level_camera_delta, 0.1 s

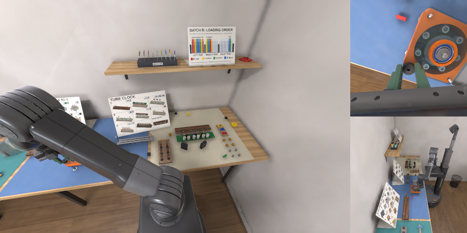R -617 612 327, 0 100 -1, 83 1 56, 25. Base. Head -9 41. Camera 723, 0 66 75, 100 0 0

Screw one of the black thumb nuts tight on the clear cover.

R500500500500498500476 B500500500
